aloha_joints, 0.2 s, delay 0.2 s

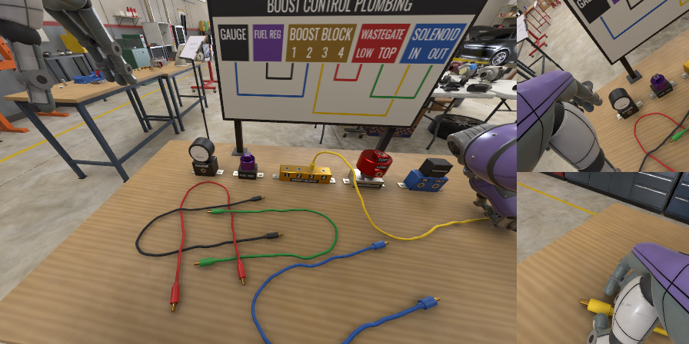R joints 121 39 -116 27 -101 103 -18, 526 -575 855, 9 -39 -92, -98 -21 0, 14, tips 17 26 106, 17 68 108, 6 43 74, -10 41 66. L joints 160 64 -73 119 99 -105 56, 405 232 1180, 0 0 -100, -100 0 0, 96, tips 15 12 123, 21 -106 124, 4 -106 125, -13 -107 122. Torso joints 338. Base. Camera 197 8 1229, 77 8 -63, 10 -100 0
[2.791, 1.123, -1.281, 2.083, 1.720, -1.826, 0.979, 1.00, 0.015, 0.012, 0.123, 0.021, -0.106, 0.124, 0.004, -0.106, 0.125, -0.013, -0.107, 0.122, 2.113, 0.682, -2.025, 0.480, -1.756, 1.793, -0.317, 0.15, 0.017, 0.026, 0.106, 0.017, 0.068, 0.108, 0.006, 0.043, 0.074, -0.010, 0.041, 0.066, 0.338, 0.000, 0.000, 0.000]

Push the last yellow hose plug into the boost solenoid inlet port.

[2.791, 1.122, -1.281, 2.083, 1.720, -1.826, 0.980, 1.00, 0.015, 0.012, 0.123, 0.021, -0.106, 0.124, 0.004, -0.106, 0.125, -0.013, -0.107, 0.122, 2.069, 0.639, -2.024, 0.385, -1.753, 1.765, -0.351, 0.15, 0.017, 0.026, 0.106, 0.017, 0.068, 0.108, 0.006, 0.043, 0.074, -0.010, 0.041, 0.065, 0.338, 0.000, 0.000, 0.000]
